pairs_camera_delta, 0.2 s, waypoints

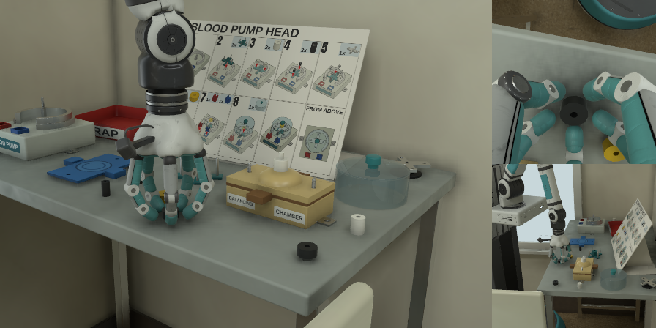R -114 66 831, -1 95 30, -17 -30 94, 37, tips 0 -27 146, 26 -8 146, 16 22 146, -15 22 146, -25 -9 146. Base. Camera 337, 2 -95 -30

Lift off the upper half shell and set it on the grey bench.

position x=+0 y=-10 z=-3 grip=-2 thumb thumb_x=+0 thumb_y=+1 thumb_z=+1 index index_x=-1 index_y=+1 index_z=+1 middle middle_x=-1 middle_y=-1 middle_z=+1 ring ring_x=+1 ring_y=-1 ring_z=+1 little little_x=+1 little_y=+0 little_z=+1 | base forward=+0 left=+0 turn_left=+0.0
